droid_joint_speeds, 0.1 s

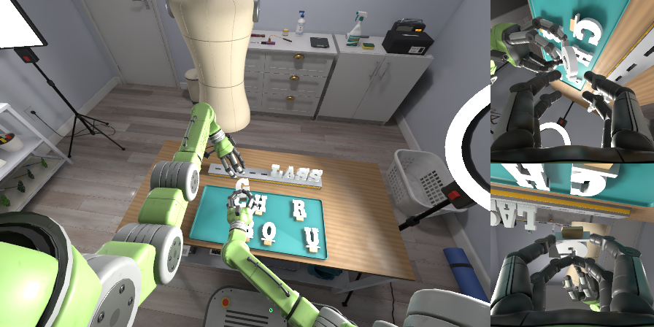R joints -57 -12 14 83 89 63 149, 491 75 123, 96 5 -27, -9 99 -13, 49, tips 18 -31 147, 18 33 147, -18 7 141, -18 -7 140. L joints 4 33 39 17 92 -145 -107, 561 99 190, -35 -55 -76, 88 8 -46, 34, tips 18 25 147, 18 -25 147, -18 -25 146, -18 25 146. Torso joints 758. Base. Camera 108 11 837, 60 8 -79, 14 -99 0

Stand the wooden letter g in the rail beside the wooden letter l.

[0.15, 0.11, -0.20, -0.16, -0.68, -0.24, 0.62, 0.73, 0.000, -0.011, 0.010, 0.000, 0.000, 0.000, 0.000, 0.000, 0.000, 0.000, 0.000, 0.000, 0.00, 0.00, 0.00, 0.00, 0.00, 0.00, 0.00, 0.73, 0.000, 0.000, 0.000, 0.000, 0.000, 0.000, 0.000, 0.000, 0.000, 0.000, 0.000, 0.000, 0.000, 0.000, 0.000, 0.00]
